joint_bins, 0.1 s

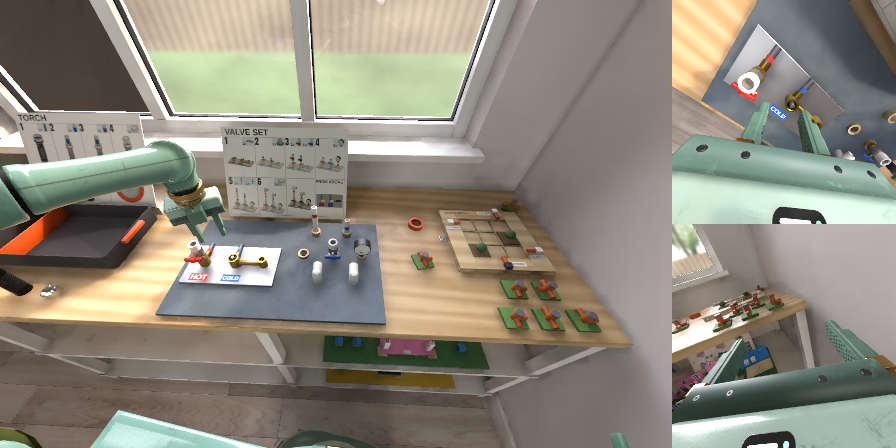R joints -47 62 -20 91 -77 -83 12, 237 -531 30, 98 -20 -7, -20 -98 -3, 110. L joints 91 63 -98 91 115 -92 -89, 489 402 143, 0 0 -100, 59 -81 0, 42. Torso joints 337. Camera 146 14 595, 69 12 -71, 18 -98 0

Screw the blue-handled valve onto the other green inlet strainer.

129 128 127 127 128 128 128 255 131 121 123 128 128 131 174 97 129
